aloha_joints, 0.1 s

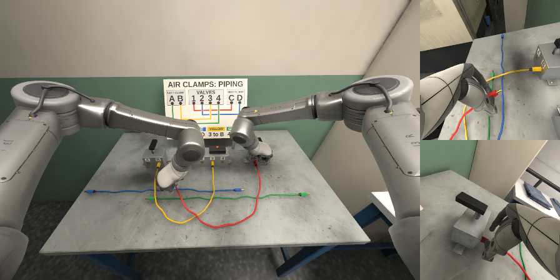R joints 92 46 -103 89 -103 93 -23, 621 -236 60, 14 0 -99, -3 -100 0, 14, tips 16 29 122, 18 72 124, 7 47 80, -11 44 71. L joints 91 42 -94 108 -90 96 27, 489 131 85, 31 -8 -95, 45 -87 22, 0, tips 18 -39 121, 19 -62 122, 7 -48 67, -11 -46 60. Torso joints 719. Base. Camera 143 -2 579, 78 -2 -63, -2 -100 0
[1.589, 0.726, -1.646, 1.889, -1.576, 1.678, 0.468, 0.00, 0.018, -0.039, 0.121, 0.019, -0.062, 0.122, 0.007, -0.048, 0.067, -0.011, -0.046, 0.060, 1.605, 0.803, -1.798, 1.558, -1.794, 1.618, -0.407, 0.13, 0.016, 0.029, 0.122, 0.018, 0.072, 0.124, 0.007, 0.047, 0.080, -0.011, 0.044, 0.071, 0.719, 0.000, 0.000, 0.000]

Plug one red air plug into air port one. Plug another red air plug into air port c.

[1.595, 0.672, -1.663, 1.831, -1.581, 1.704, 0.380, 0.00, 0.019, -0.064, 0.109, 0.024, -0.039, 0.107, 0.007, -0.048, 0.068, -0.011, -0.046, 0.061, 1.639, 0.860, -1.784, 1.617, -1.764, 1.657, -0.344, 0.13, 0.016, 0.030, 0.122, 0.018, 0.073, 0.123, 0.007, 0.047, 0.079, -0.011, 0.044, 0.071, 0.719, 0.000, 0.000, 0.000]
